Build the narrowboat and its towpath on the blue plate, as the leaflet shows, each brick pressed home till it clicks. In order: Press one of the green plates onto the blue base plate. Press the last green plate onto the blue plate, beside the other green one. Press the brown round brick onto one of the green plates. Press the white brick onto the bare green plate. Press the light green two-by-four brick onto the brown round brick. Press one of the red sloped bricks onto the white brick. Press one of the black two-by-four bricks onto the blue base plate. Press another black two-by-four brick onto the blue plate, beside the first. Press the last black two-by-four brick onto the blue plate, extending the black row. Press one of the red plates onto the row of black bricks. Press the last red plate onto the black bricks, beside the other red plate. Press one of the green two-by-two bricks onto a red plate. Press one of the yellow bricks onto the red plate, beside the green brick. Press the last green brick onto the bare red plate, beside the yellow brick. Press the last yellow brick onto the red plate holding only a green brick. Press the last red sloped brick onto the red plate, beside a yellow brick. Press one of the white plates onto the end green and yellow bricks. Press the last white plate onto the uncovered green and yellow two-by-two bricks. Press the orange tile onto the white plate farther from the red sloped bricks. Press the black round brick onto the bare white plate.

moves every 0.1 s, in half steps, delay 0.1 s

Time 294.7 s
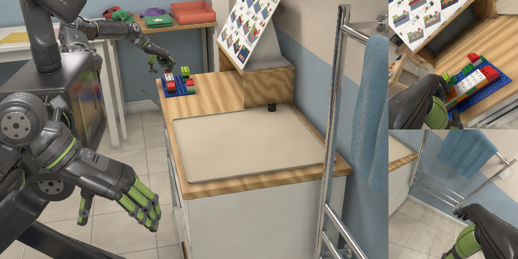C528 R463613384500600500600500500096t515488623i521606624m504606625r487607622l472604602e387615366 L460658680502600500401502486023t516480607i517427605m506457574r490460566l479461559e389594624

hold
L499506499500502506500i499499505
L499494499
L499484499i499499504
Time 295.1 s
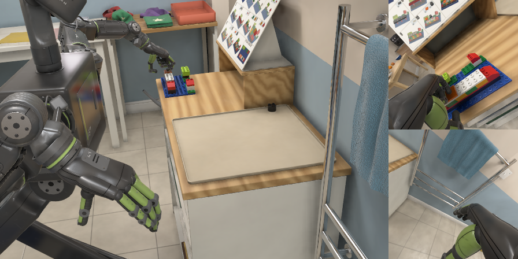C528 R463613384500600500600500500096t515488623i521606624m504606625r487607622l472604602e387615366 L460658679502600500401502486024t516480607i516427607m506457574r490460566l479461559e388594624

L500478500
L503482500i500500499
Li500501498
hold
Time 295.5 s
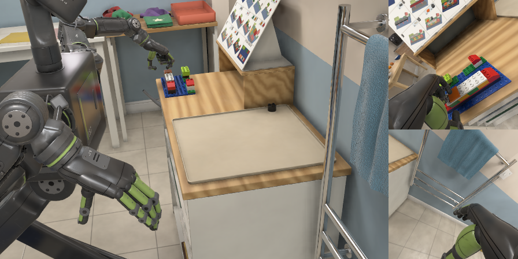C528 R463613385500600500600500500096t515488623i521606624m504606625r487607622l472604602e387615366 L460655680500600500401500486024t516480607i516426609m506457574r490460566l479461559e388593623

L501498499
L501496499t500502499i500498499
L501488499
L501478499
L501468499t500501500
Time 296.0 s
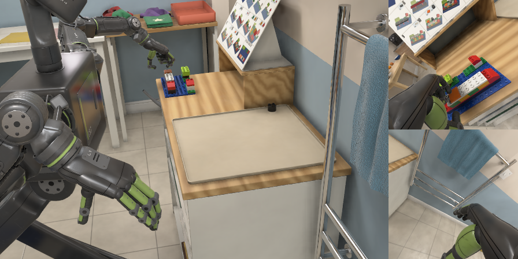C528 R463613385500600500600500500096t515488623i521606624m504606625r487607622l472604602e387615366 L460653680500600500401500486026t516482606i516425607m506457574r490460566l479461559e388592623

L501466499
L501476499
hold
hold
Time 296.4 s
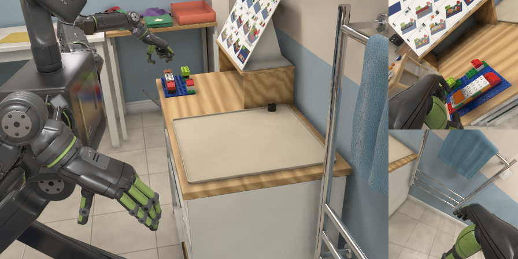C528 R463613385500600500600500500096t515488623i521606624m504606625r487607622l472604602e387615366 L460648680500600500401500486027t516482606i516424607m506457574r490460566l479461559e387591623

hold
Lt500500501i500499502
Lt501504508i500493510m499499511
Lt501513516i502482517m498486535
Lt500523515i506475513m499463546
Lt498524507i505482505m501443535
